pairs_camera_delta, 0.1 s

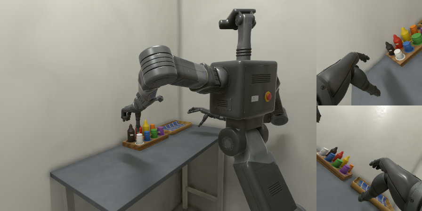R 254 94 1362, -74 58 34, -60 -80 6, 96, tips 15 -12 123, 21 106 124, 4 106 125, -12 107 122, -28 102 103. L -138 96 990, -17 91 38, 63 40 -67, 96, tips 15 12 123, 24 -106 124, 7 -106 125, -10 -40 66, -22 -39 59. Base. Camera 448, -3 -99 -16

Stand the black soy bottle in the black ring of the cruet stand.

done
